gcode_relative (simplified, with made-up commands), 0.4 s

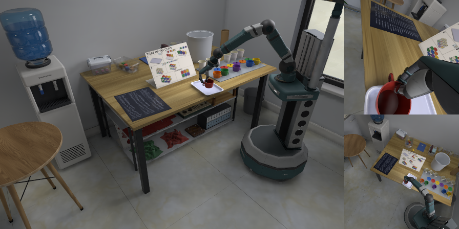R 653 -18 846, -12 13 -98, 96 -22 -14, 0, tips 15 42 124, 21 54 125, 5 54 125. Base. Camera 919 1622 1678, 0 -83 -56, -100 3 -4

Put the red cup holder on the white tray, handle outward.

G91 G1 X1.0 Y-3.1 Z-36.6 A0.7 B0.3 C-2.1 S0.0
M100 (thumb) 1.1 -0.5 1.0
M100 (index) 0.0 -0.9 0.0
